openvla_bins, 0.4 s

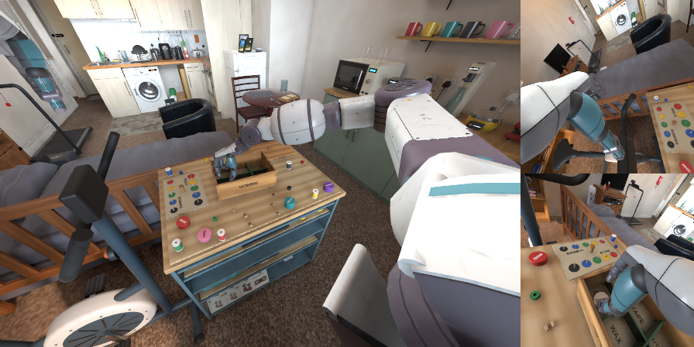R -159 11 789, -9 87 48, -89 -29 35, 28, tips 22 24 153, 22 91 155, 9 55 82. L -491 -178 413, 0 76 65, 73 44 -52, 119, tips 22 14 152, 30 -130 154, 6 -130 154. Camera 621, 0 -77 -64

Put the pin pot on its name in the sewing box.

107 124 90 129 148 145 64 128 126 128 128 130 128 128 127 133 128 128 128 128 128 128 255 128 128 128 128 128 128 128 128 128
